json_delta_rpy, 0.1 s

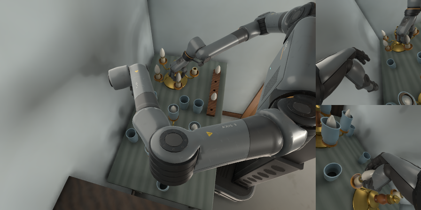R 523 -134 182, -2 -2 -100, 77 63 -3, 26, tips 16 24 123, 25 67 125, 6 66 124, -13 42 57. L 630 136 364, 0 -1 -100, -62 78 0, 76, tips 16 0 124, 28 -93 125, 6 -93 125, -13 -40 67. Base. Camera 252 500 1018, 30 -42 -86, -89 -46 -8

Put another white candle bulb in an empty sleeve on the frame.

{"right": {"position": {"x": 0.6, "y": 0.2, "z": -0.1}, "rotation": {"roll": 0.1, "pitch": -0.2, "yaw": -10.7}, "grip": 0.12, "ring": {"ring_x": -0.2, "ring_y": 1.3, "ring_z": -1.0}}}
